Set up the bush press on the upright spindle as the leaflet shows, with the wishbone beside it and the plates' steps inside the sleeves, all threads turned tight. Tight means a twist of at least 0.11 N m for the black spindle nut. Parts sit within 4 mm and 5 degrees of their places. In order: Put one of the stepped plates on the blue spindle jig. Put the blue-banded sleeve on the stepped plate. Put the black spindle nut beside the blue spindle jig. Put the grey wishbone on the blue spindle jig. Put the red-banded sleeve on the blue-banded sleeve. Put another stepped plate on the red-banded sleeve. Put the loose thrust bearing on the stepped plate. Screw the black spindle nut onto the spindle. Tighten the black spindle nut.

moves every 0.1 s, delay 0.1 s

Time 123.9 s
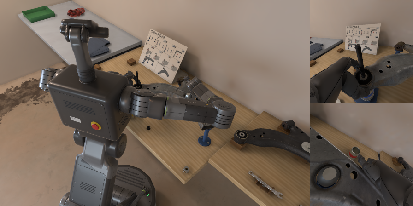C543 R567736493489599497589511544000t565595580i524581605m504584611r487578605l468569591e566666407 L470727530550586503488510401064t514491624i522411628m506414625r490457556l478459551e365697520

L498496499
Ri500499500
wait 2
Lt501471495m501518496
R501500500 L498500500t500486499i500503500m501509499
R504501501 L498502500t500501500i500499500m500500501
R510501503 Lm500499500
R514499504 Lt500501500i500498500m500498500
R516495505 Lt500501500i500498500m500498500
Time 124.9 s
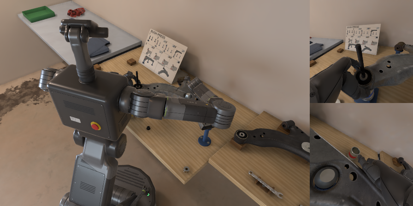C543 R569737493489599497589511544000t565595580i523580605m504584611r487578605l468569591e566666408 L469727530551586503488510401067t515493624i522409628m506412625r490457556l478459551e365698520

R515490504 L498499500t500502500i500497500m500497500
R510480503 L493490499t500512500i500493499m500491500r500501504l500501503
R504470501 L488480499t500512500i501491498
R500465500 L483474499t500508500i501491498m501494500r501503504l501503504
R499466500 L482472499i501493498r500501505l501501504
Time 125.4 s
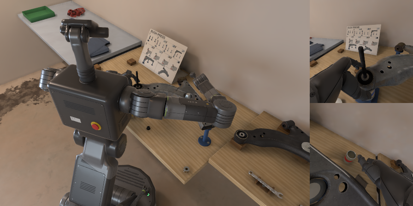C543 R575729495489599497589511544000t565595580i523580605m504584611r487578605l468569591e566663407 L467722530550586503488510401088t515505625i523400626m506403625r490458560l478460554e362695521

R500472500 L485475498r500501505l501501504e489485506
R500479500 L488481499r500500504
R500488500 L493489499i500501500l500500502
Lr500500501
Li500503501r500500501l500500501
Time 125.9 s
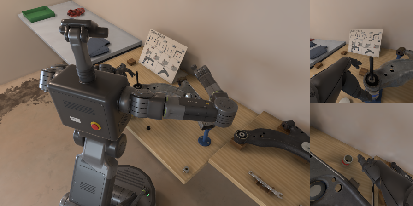C543 R575718495489599497589511544000t565595580i523580605m504584611r487578605l468569591e567661406 L461714529550586503488510401092t515505625i524396625m506402625r490460565l479461559e358690522

Li500503501
Li500504501
Li500504500
hold
L500500501
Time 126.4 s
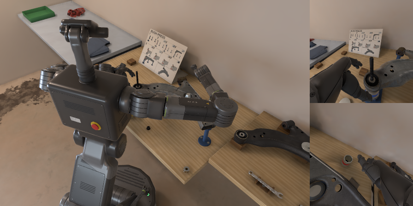C543 R575718495489599497589511544000t565595580i523580605m504584611r487578605l468569591e567661406 L461713529550586503488510401088t515505625i523402626m506402625r490460566l479461559e358690522

L500501501
hold
R499499500
L499499500
hold
Rt501499501i500501502
Rt511481513i500505511m500502503r500496499l500499500
Rt507450532i500516518m501505507r501483493l502492497
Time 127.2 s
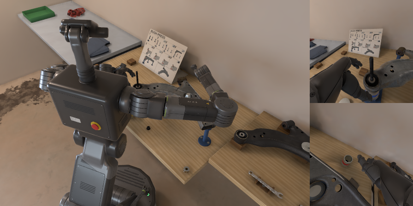C543 R575719495489599497589511544000t568592583i523582609m504585612r487578605l468569591e567661406 L462714530550586503488510401088t515505625i523402626m506402625r490460566l479461559e359691522

Rt482422542i500525515m501516512r502468478l505480489
Rt447414530i500518507m502517510r503469468l508473479
Rt446440514i500504502m501511506r502481473l506480476
Rt468468500i500500501m501507502l506490483
Rt490487497r500499494l505498489
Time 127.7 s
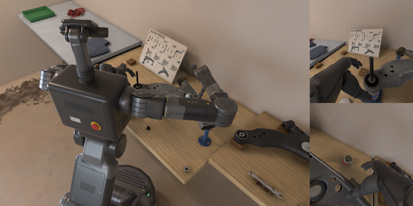C543 R575719495489599497589511544096t522493625i524605625m506604625r490541571l477539565e567661406 L462714530550586503488510401088t515505625i523402626m506402625r490460566l479461559e359691522

Rt494495498r500499495
R500499500t494504501i500498501m500497500l502500496 L498499501
R508497503501500503500t496509501i500493501m500491500 L489498505497500500500
R519495507501500507500i500488500m500488500 L478497511494499500500
R532492511503499511500i500490500m500489500 L465496518492498500500
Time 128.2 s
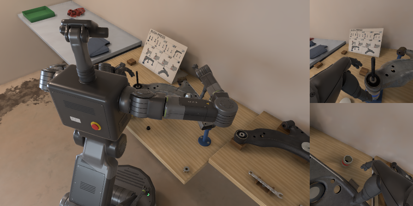C543 R578718496487599497589513544090t515495625i523599626m506600625r490540566l479539559e567661406 L459714531550587501488508401088t515505625i524402626m507402625r490460566l479461559e357690522

R541492515506499512500t499503499i500497499m500495500 L455496523492498501500e452476487
R547496517510498511500t499504500i500499500m500497500 L448496527493497500500e446470482
R545503519513498509500t500502500i500499500 L445495528494497499500
R535515520516498506500t500509501i500494501m500494500r500500498l500500499 L444496527496497498500
R523526520518498504500t500503500i500499500m500499500r501500500l500501500 L443496526498498497500
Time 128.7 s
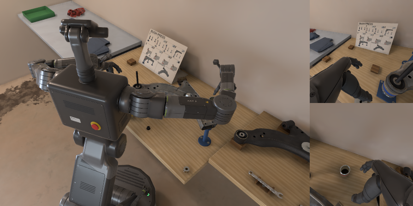C543 R599719506467594513584522550074t515502625i523591626m506591625r490540566l479539559e567664412 L434712544551586492493495400088t515505625i524402626m507402625r490460566l479461559e329676512

R511534518519498502500t500501500m500501500l500500501 L443496526501498497500
R504536515520499501500r500500501 L443496525502497496500
R499534513520499500500t500498500 L449497521503497496500
R498533512519499500500 L455497518503498497500
R498527510516499500500 L467497514502499498500
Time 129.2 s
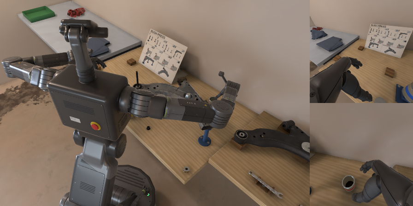C543 R602735514464584540581507558074t515503625i523591625m506591625r490540566l478539560e565673413 L408710556556583497497498400088t515505625i524402626m507402625r490460566l479461559e312662495

R499521507512500500500 L477498510502499498500
R500511503507501499500 L488499505
R500504501
hold
hold
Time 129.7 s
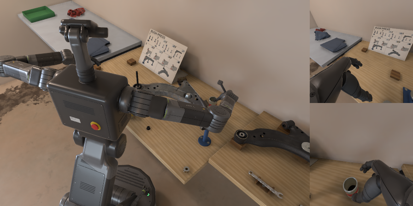C543 R602741517465579550582500558074t515502625i523591625m506591625r490540566l478539560e563678413 L402710559557582499497500400088t515505625i524402626m507402625r490460566l479461559e309658491

L500500500
hold
L500500500
L501500500
hold
L500500500
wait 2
R497505504
R494512508
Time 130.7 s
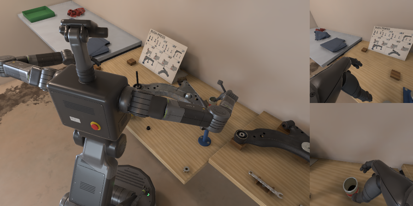C543 R602741517465579550582500558074t515502625i523591625m506591625r490540566l478539560e563678413 L403710559557582499497500400088t515505625i524402626m507402625r490460566l479461559e309659492

R490518511
R490519512
R490519513
R491518512500500500500
R493515509
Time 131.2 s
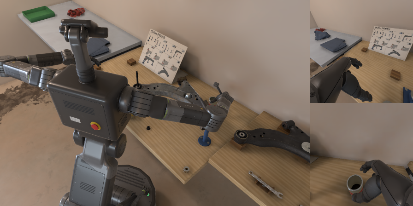C543 R597750522465579550582500558074t515502625i523591625m506591625r490540566l478539560e561684420 L403710559557582499498500400088t515505625i524402626m507402625r490460566l479461559e309659492

R495511507
hold
R498501501
hold
hold
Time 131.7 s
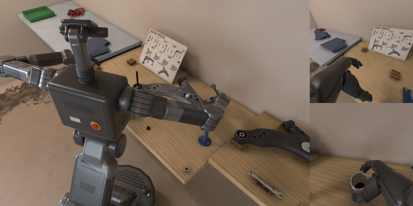C543 R596754525465579550582500558074t515502625i523591625m506591625r490540566l478539560e560686422 L403710559557582499497500400088t515505625i524402626m507402625r490460566l479461559e309659492

hold
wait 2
R501500500
hold
hold
R500499499
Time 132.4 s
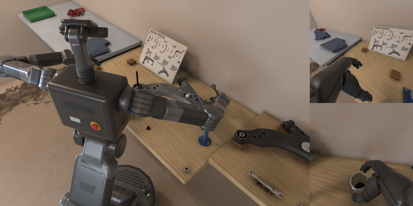C543 R596754525465579550582500558074t515502625i523591625m506591625r490540566l478539560e559687422 L403710559557582499497500400088t515505625i524402626m507402625r490460566l479461559e309659492

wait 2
Rt500504500i500495500m500495500
hold
Rt500504500i500495500m500495500
Rt500504500i500495500m500495500
Rt500504500i500495500m500495500
Rt500504500i500495500m500495500
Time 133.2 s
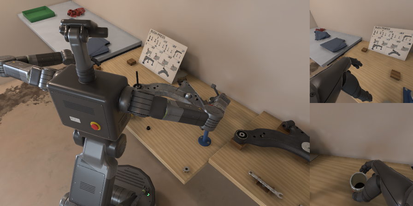C543 R596754525465579550582500558063t515507625i523585625m506585625r490540566l478539560e559687422 L403710559557582499497500400088t515505625i524402626m507402625r490460566l479461559e309659492

Rt500504500i500495500m500495500
Rt500499500i500495500m500495500
Ri500495500m500495500
Rt500501500i501500500m500499500
Rt501514499i500496499m500496499r500500498l500500498
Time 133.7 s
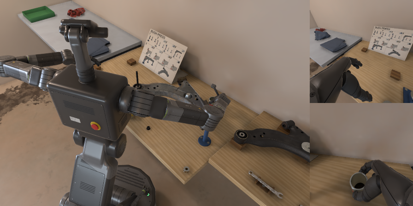C543 R596754525465579550582500558055t515508625i524578625m506578625r490540566l478539560e559687422 L403710559557582499497500400088t515505625i524402626m507402625r490460566l479461559e309659492

Rt502527496i499490498m500491497r500500497l501500497
Rt502534493i498485497m499486496
Rr500500497l501501497
Rt502533493i498482497m500483496r500500497
Ri499482497l501500498
Rr500500497l500500498
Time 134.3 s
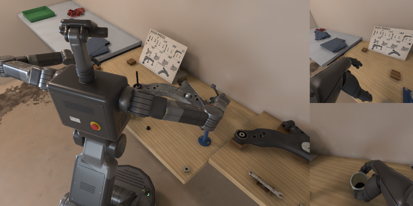C543 R596754525465579550582500558051t515512624i523577625m506578625r490540562l479540556e559687422 L403710559557582499498500400088t515505625i524402626m507402625r490460566l479461559e309659492

hold
Ri498484497r500501497l500500498
R500497500
R500488500r500501498l500501498
R499476500
R496461501501498500500
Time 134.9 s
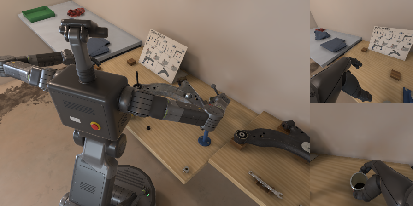C543 R596752525465579550582500558051t514511624i524577625m507577625r490541557l479540552e561684421 L403710559557582499497500400088t515505625i524402626m507402625r490460566l479461559e309659492

R490452502500496500500t504534493m499484495r499501499l500501499e511472488
R482446504500494500500e511470488
R476444505500494500500
R472445506500493501500
R470445507500493501500
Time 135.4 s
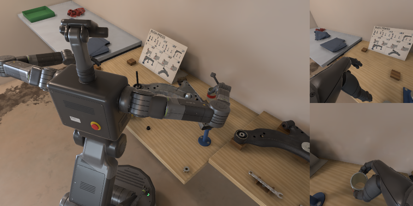C543 R589729526461579547577500564051t514512624i524577625m506577625r490542556l478541551e565671415 L403710559557582499498500400088t515505625i524402626m507402625r490460566l479461559e309659492

R467448508500493500500
R465449508501493500500
R461452508501492500500
R458455506500492500500
R453460505500492500500t505534492r500501499
